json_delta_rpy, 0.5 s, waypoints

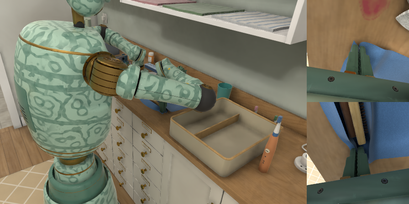R 414 -103 13, 1 0 -100, 100 0 1, 2. L 413 117 13, 0 0 -100, 100 -1 0, 2. Base. Camera -200 -851 600, 52 70 -49, 81 -58 3

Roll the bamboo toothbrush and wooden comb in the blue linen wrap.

{"right": {"position": {"x": 2.8, "y": -1.4, "z": -0.1}, "rotation": {"roll": -0.1, "pitch": 0.0, "yaw": -0.3}, "grip": 0.01}, "left": {"position": {"x": 2.6, "y": 1.0, "z": -0.1}, "rotation": {"roll": 0.1, "pitch": 0.0, "yaw": 0.5}, "grip": 0.01}, "base": {"forward": 0.0, "left": 0.1, "turn_left": 0.0}}
